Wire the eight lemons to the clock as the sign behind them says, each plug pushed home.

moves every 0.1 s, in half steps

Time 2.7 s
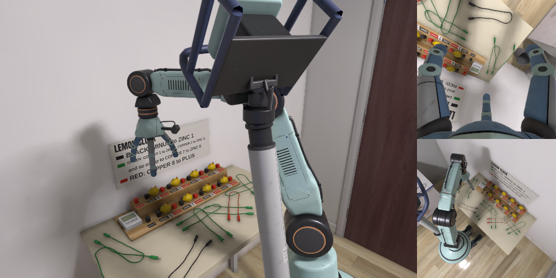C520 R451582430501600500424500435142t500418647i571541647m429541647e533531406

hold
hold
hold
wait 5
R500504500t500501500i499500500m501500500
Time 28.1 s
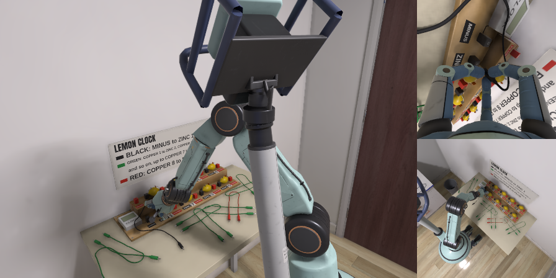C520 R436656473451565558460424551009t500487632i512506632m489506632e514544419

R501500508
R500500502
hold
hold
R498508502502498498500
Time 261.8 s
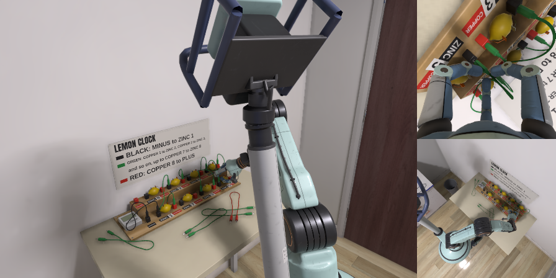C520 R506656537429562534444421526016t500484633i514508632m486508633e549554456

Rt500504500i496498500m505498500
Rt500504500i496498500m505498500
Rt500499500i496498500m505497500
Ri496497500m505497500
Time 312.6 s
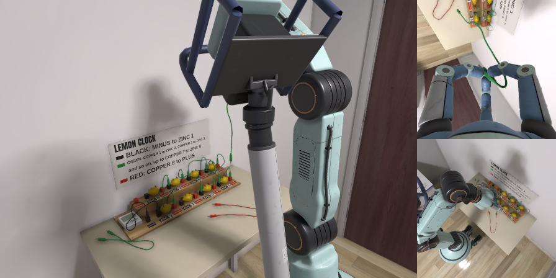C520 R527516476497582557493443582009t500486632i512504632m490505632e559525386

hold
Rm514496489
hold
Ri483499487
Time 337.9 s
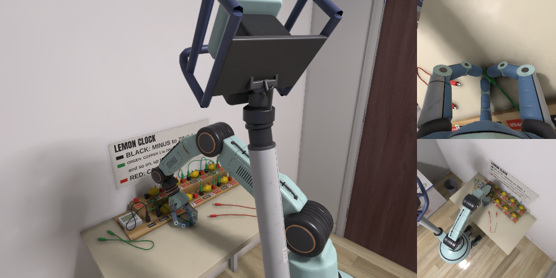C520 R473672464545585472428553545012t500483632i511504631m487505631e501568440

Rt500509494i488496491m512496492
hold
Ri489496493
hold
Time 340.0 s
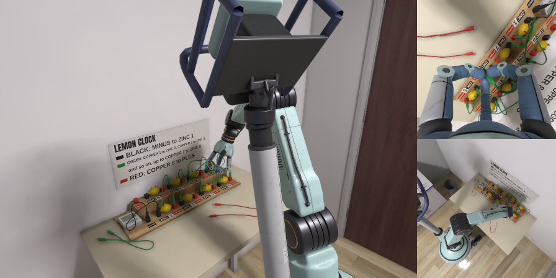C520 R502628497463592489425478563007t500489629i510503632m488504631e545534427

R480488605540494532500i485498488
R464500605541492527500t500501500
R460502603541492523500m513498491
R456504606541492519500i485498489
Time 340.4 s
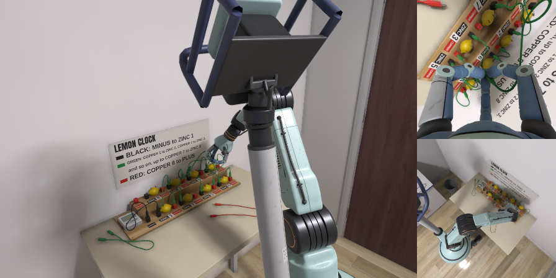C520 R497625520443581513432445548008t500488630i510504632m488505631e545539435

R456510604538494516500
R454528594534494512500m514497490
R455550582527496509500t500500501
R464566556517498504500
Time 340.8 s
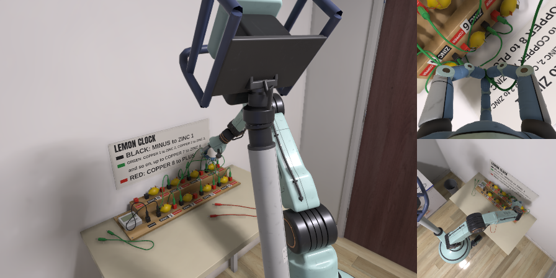C520 R487630544433568530437427526008t500488630i510504632m488505631e542549448

R473574529508498501500
R481566510m514498490
R488552503i485498488
R494534501t500506497i487495491m513494492
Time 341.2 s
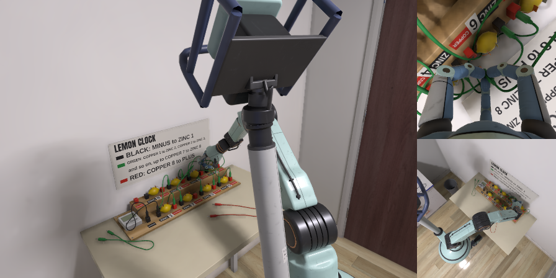C520 R483642548433567532437426523008t500488630i510504632m488505631e540556456

R496514500
hold
Ri486494490m514494491
Rt500504499
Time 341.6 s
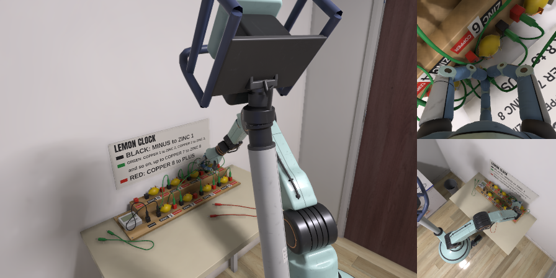C520 R482645548433567532437426523006t500492628i510503633m488504633e539557456

Ri485494489
Rm514494490
hold
hold
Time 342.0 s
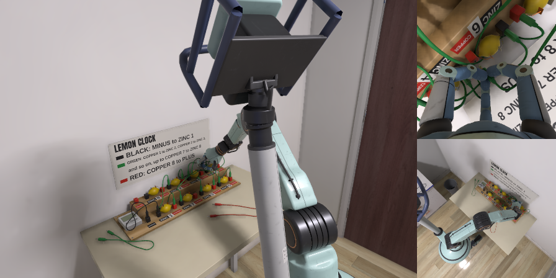C520 R482645548433567532437426523005t500493627i510503633m488504633e539557456

hold
hold
hold
hold
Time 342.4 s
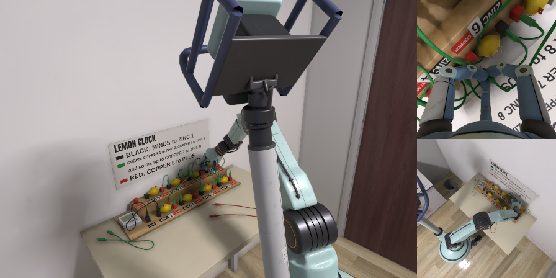C520 R482645548433567532437426523004t500493627i511503634m488504633e539557456

hold
hold
hold
R502508500493508505500
R504516500485514510500
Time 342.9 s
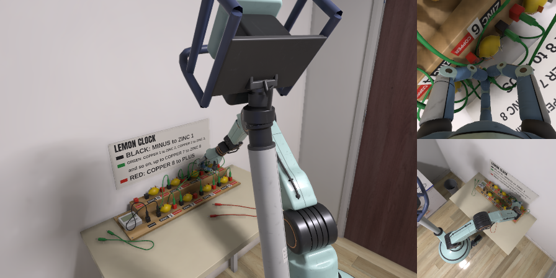C520 R483646548433566532440425528004t500493627i511503634m488504633e539557456

R500516502489510507500
R499512506
R497510506
R496512504
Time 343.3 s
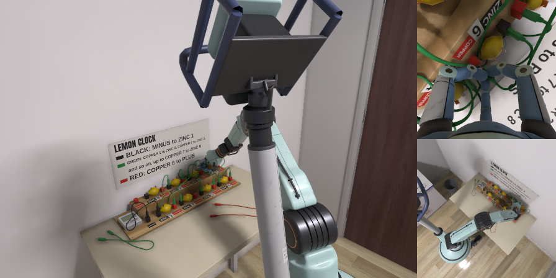C520 R482648549432566532442425532004t500493627i511503634m488504633e539559458

R498512502
R500510500
hold
hold
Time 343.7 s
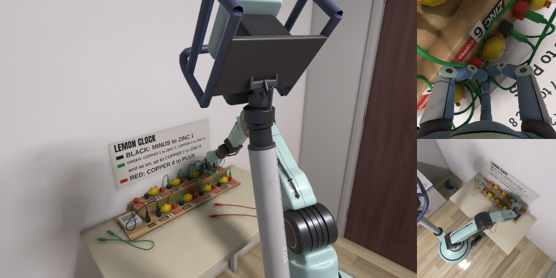C520 R482649549432566532442425532004t500493627i511503634m488505633e539560459

hold
hold
hold
R500514500498500500500t500504499i482493486m517492487
R500526500t500506497i479491482m520490483
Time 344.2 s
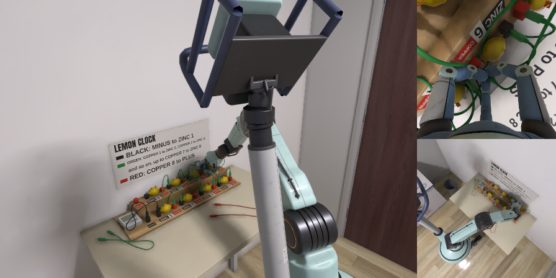C520 R482650549432566532442425532004t500494627i511503634m489505633e539560459

R500530502t500507497i478490481m521490482
R500532500m521489482
R500538500
R500540500m521487482
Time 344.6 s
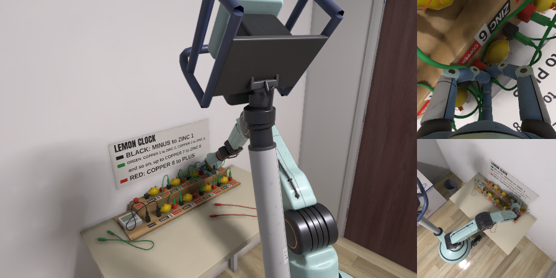C520 R482652549432566532443425532002t500498624i511505634m490508633e539562460

R500538500t500502501i477488480
hold
hold
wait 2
R498526500i478487481
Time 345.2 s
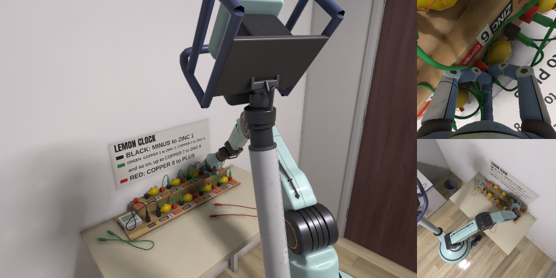C520 R483653549432565533443424531002t500500623i511506634m490509633e539562460

R498516500t500497504i482490485m516488487
R498506500t500488507i494497493m504494495
R498500500t500484508i505504498m494500499
R498500500t500483508i506506498m493502499
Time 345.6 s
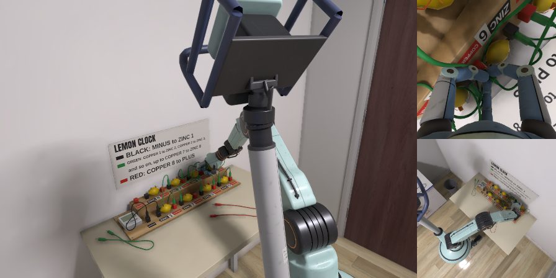C520 R482652549432566532442425532007t500492628i512505632m489507632e539561460

Rt500484506i507507500m492503500
R502504500t500484506
Rt500485506i502501501m495502501
Rt500486506i500499500
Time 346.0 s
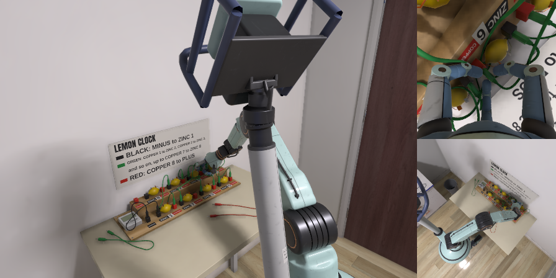C520 R482651550432566532442425533024t500482630i518511632m482511632e539561460

Rt500488506i499499500
Rt500489506
R500506500t500499502i497498498m502499499
R500498502502498502500t500504499i494496496m506496496
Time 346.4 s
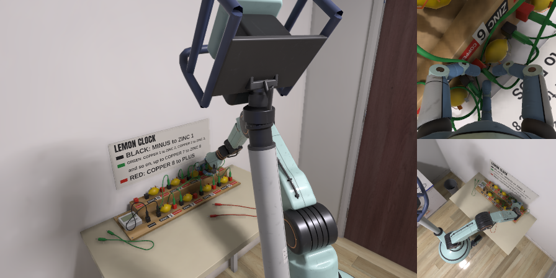C520 R482651549432566532442425533024t500480631i516509632m482511632e539561459

R498488502507498505500t500508497i490494494m510494494
R498478504509498507500t500508497i491495495m509494495
R498478504507496505500i494497497
R500486502t500494504i506505504m494504505
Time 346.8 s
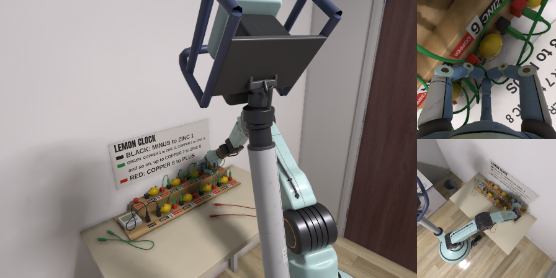C520 R482647550429562533444422528008t500487629i510505628m490506628e540560459

Ri510507505
Rt500493504
R500500500t500498501i503502501m497502501
hold
Rt500507500i496497500m505497500
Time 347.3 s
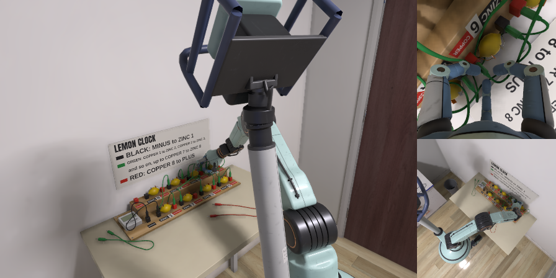C520 R482647550429562533445421528025t500480633i518511633m483510633e540560459

Rt500506500i496497500m504497500
Rt500506500i496497500m504497500
Rt500499500i495497500m505497500
Ri495498500
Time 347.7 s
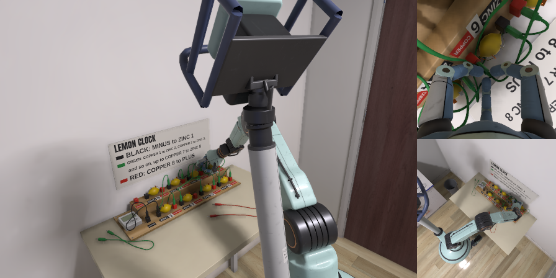C520 R482647550429562533445421528014t500485633i514508633m487507633e540560459

Ri495498500m504498500
Ri495497500m505497500
Ri500500499
Rt500501499i499499499m501500499
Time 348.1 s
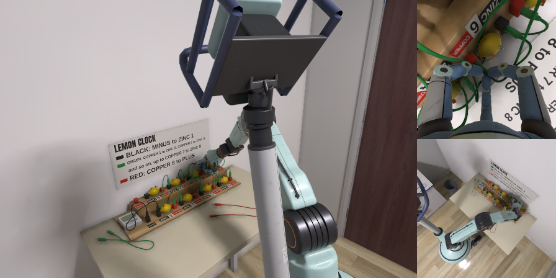C520 R482647550429562533445421527009t500483633i510506633m491505633e540560459

Rt500505498i494497496m505498496
Rt500508496i489494493m509495493
Rt500508496i488494492m510494492
Rt500504498i492496495m507496495
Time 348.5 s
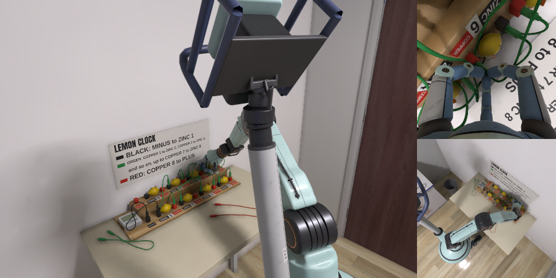C520 R482647550429562533445421527006t500487631i510505633m492505633e540560459

hold
Rt500503499i491495494m508495494
Rm509495493
Rt500504499i490495493
Rt500504498i489494492m510494492
R498512500t500505498i488494491m511494491
R498524500i488493491m512493491
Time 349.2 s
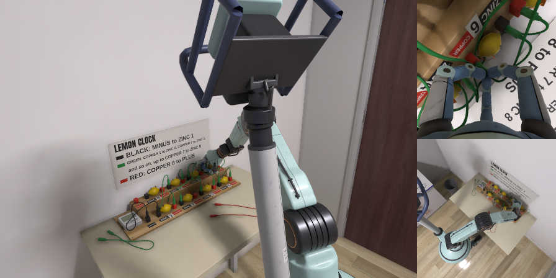C520 R482647550429562533445421527005t500489629i509506633m491505633e540560459

R500530500t500505498i487492490m513493490
R498536500i486491489m514491489
R498538502t500503500i485490488m515490488
R498540500t500502500i484488487m515488487
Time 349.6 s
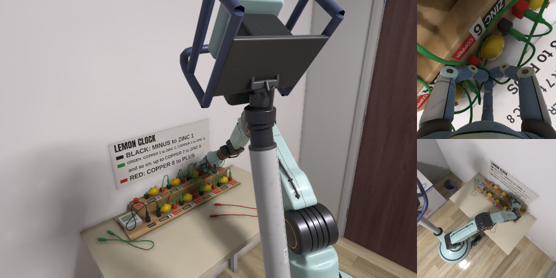C520 R482649550428561534445421526005t500495626i510509633m492510633e540561460

R498540502498500498500
Rt500501500i483486486m516485486
Rt500501500i482485485m517485486
Rt500502500
Ri481485484m518484484
R498540502t500502499i481484483
R496542502t500503499i480484483m519483483
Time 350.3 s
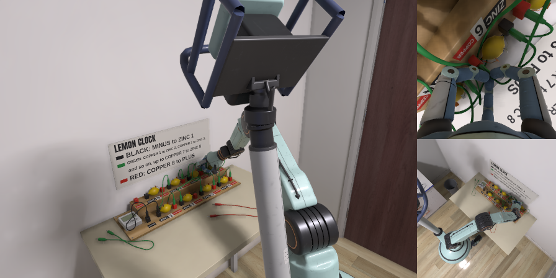C520 R482649550428560534446420526005t500496626i510510633m492511633e540561460

Ri479483482
R498542502i479483482m520483482
Rt500502499
Rm520482482
hold
R500542500
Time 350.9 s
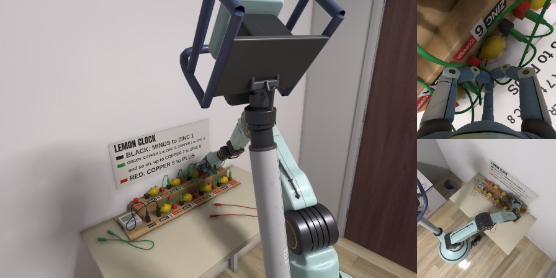C520 R482649550428560534446420526004t500498625i510511633m492511633e540561460

R502542500t500501500
R500542498
R494542499
R492540503
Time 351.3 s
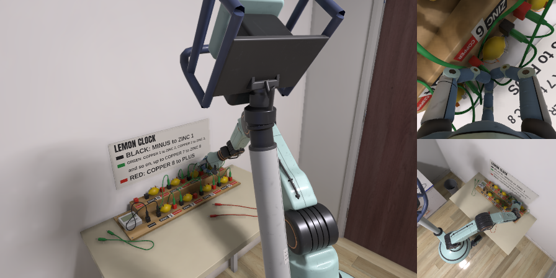C520 R482649550428560534446420526003t500499625i509510633m491510633e540561460

R491540505
R495540507
R501540508
hold
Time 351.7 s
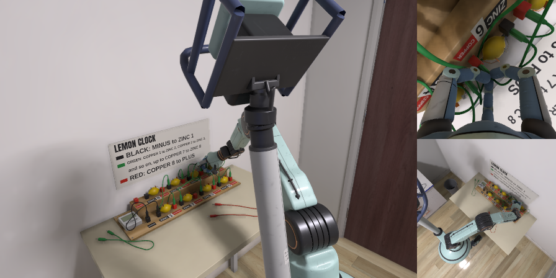C520 R482649550428560534446420526003t500498624i510510632m492510632e540562460

hold
R498528504t500499502i481486485m518486485
R498516504t500492505i491492493m508492493
R498504502t500484508i504499499m495500499
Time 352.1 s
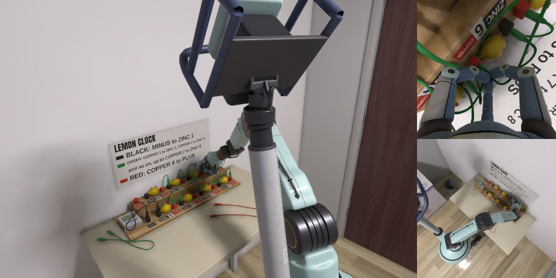C520 R482649550428561534445421527003t500497625i510509633m492509633e540561460

R498494500t500484508i509502500m489503500
R498494500t500481508i511503500m488503500
Rt500491502
Rt500496500i503501500m496501500
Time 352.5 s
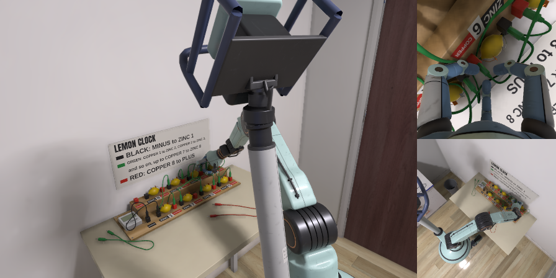C520 R482648550429562533445421527029t500477633i520511632m481511632e540560459

Rt500501499m499500500
Ri499500500
R502496500
R513484494
R529468487
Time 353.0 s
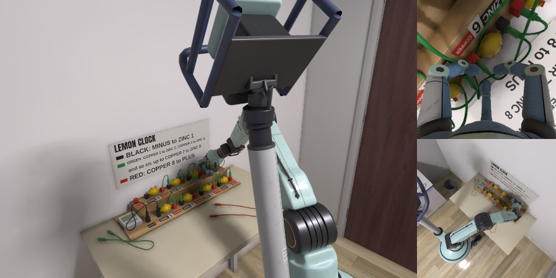C520 R484646549429562533445421527028t500478632i519511632m480511632e540559458

R542452479
R546440477
R528426477498502502500
R499418478495504507500
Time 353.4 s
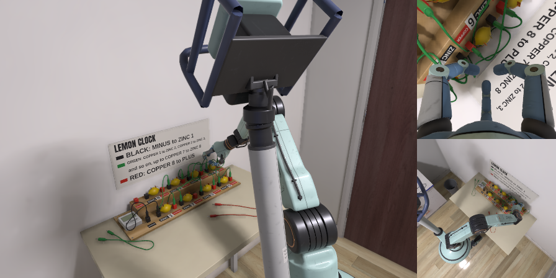C520 R491631544428561534446421528028t500478632i519511632m480511632e545550450

R459420475487506510500
R426428468475508513500
R411440462468512516500
R406450456462514517500
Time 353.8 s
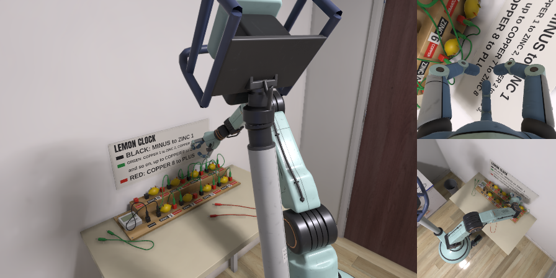C520 R475617537425560528457423548028t500478632i519511632m480511632e542544443

R401458449455516515500
R403468445451518514500
R403476443449520512500
R404484439447520508500
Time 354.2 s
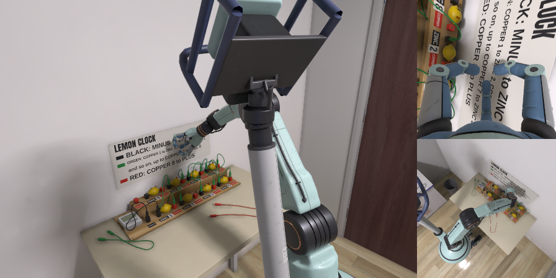C520 R454610524423561517472443577028t500478632i519511632m480511632e536543439

R406494434442522505500
R406502432442524503500
R409510428442526501500
R413516426441526497500
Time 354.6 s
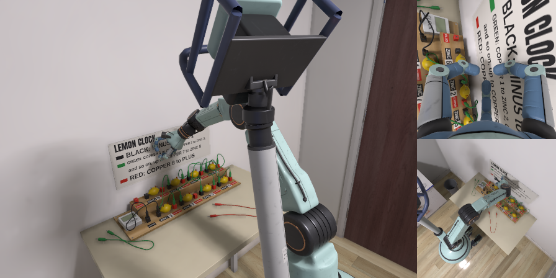C520 R434611508424565503489482598028t500478632i519511632m480511632e529545437

R415526425441528493500
R421534425445528490500
R425542422444528486500
R429546422448528484500
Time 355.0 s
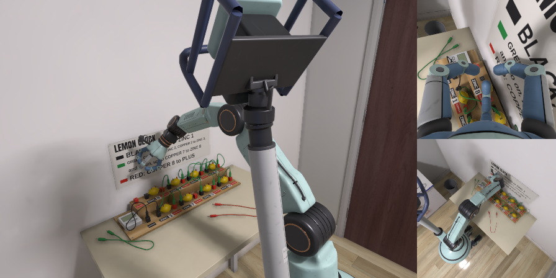C520 R417619491430571490510523597028t500478632i519511632m480511632e519550437

R433554423452530481500
R438560421453530479500
R444566420455530477500
R451568423461528476500
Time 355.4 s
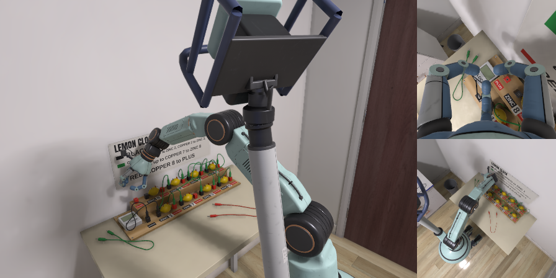C520 R405633474440577480536549579028t500478632i519511632m480511632e509557436

R455574425463528476500
R461578426467526476500
R470584429471524475500
R478586434475520475500
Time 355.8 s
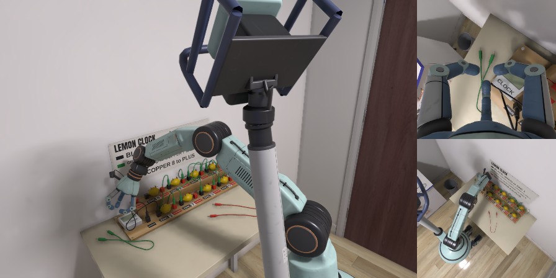C520 R397650458450582471559556558028t500478632i519511632m480511632e499566434

R486580447481514478500
R487572461486510483500
R477550474
R470528481
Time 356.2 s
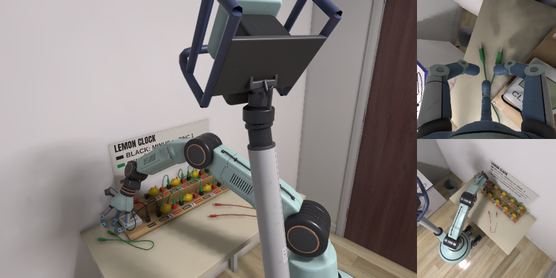C520 R393663450457584467568554549028t500478632i519511632m480511632e491575433

R481512490500500500500
R494504497
hold
hold
